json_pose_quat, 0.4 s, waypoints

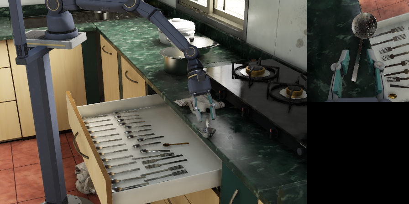R 749 -241 198, 33 -50 -80, -91 -39 -13, 36. Camera 942 -1548 837, -25 88 -41, 96 27 -2
{"arm": {"position": [0.749, -0.241, 0.198], "rotation": [0.119, 0.782, -0.538, 0.291], "gripper": 0.036}}

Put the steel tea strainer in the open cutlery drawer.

{"arm": {"position": [0.753, -0.244, 0.183], "rotation": [0.118, 0.754, -0.576, 0.295], "gripper": 0.022}}
